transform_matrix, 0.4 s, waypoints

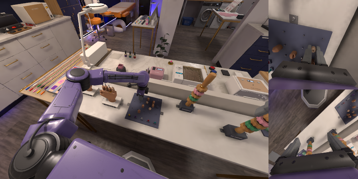R 320 -300 395, 0 0 -100, 50 87 0, 94. L 534 118 28, 0 0 -100, 100 5 0, 16. Base. Camera 123 26 620, 61 22 -76, 34 -94 0
right matrix: -0.866 0.499 0.001 0.320 0.499 0.866 0.000 -0.300 -0.001 0.001 -1.000 0.395; gripper: 0.094
left matrix: -0.045 0.999 -0.002 0.534 0.999 0.045 -0.001 0.118 -0.001 -0.002 -1.000 0.028; gripper: 0.016
base: 0.000 0.000 0.000

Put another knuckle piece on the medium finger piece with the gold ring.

right matrix: -0.866 0.500 0.001 0.320 0.500 0.866 0.000 -0.299 -0.001 0.001 -1.000 0.395
left matrix: -0.046 0.999 -0.003 0.532 0.999 0.046 -0.001 0.121 -0.001 -0.003 -1.000 0.055; gripper: 0.011
